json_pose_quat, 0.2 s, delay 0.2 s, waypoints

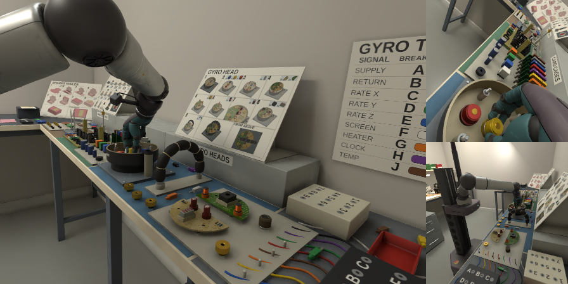R 548 121 870, 0 0 -100, 6 100 0, 17, tips 15 30 124, 24 61 125, 5 62 124, -10 43 56, -22 42 51. Base. Camera 165 -587 1081, 72 66 -21, 68 -73 7
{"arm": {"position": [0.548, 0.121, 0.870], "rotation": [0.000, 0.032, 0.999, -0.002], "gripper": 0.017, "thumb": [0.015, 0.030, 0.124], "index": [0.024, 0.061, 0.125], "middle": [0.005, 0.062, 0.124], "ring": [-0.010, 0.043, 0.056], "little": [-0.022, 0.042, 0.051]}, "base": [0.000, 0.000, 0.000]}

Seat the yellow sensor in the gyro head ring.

{"arm": {"position": [0.548, 0.121, 0.881], "rotation": [-0.001, 0.032, 0.999, -0.002], "gripper": 0.002, "thumb": [0.016, 0.049, 0.118], "index": [0.022, 0.054, 0.123], "middle": [0.006, 0.050, 0.119], "ring": [-0.010, 0.042, 0.056], "little": [-0.021, 0.040, 0.052]}, "base": [0.000, -0.001, 0.000]}
